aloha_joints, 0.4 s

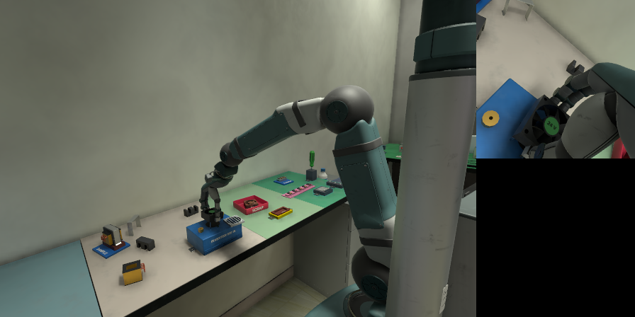R joints -15 9 108 30 9, 559 154 105, -9 7 -99, 99 14 -8, 51, tips 14 12 125, 23 79 125, 6 79 125. Torso joints 482. Camera -162 460 469, 84 -50 -22, -52 -85 -5
[-0.261, 0.151, 1.886, 0.530, 0.155, 0.54, 0.014, 0.012, 0.125, 0.023, 0.079, 0.125, 0.006, 0.079, 0.125, 0.482]

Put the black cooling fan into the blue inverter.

[-0.263, 0.165, 1.906, 0.496, 0.153, 0.38, 0.019, 0.054, 0.113, 0.022, 0.059, 0.121, 0.005, 0.060, 0.119, 0.481]
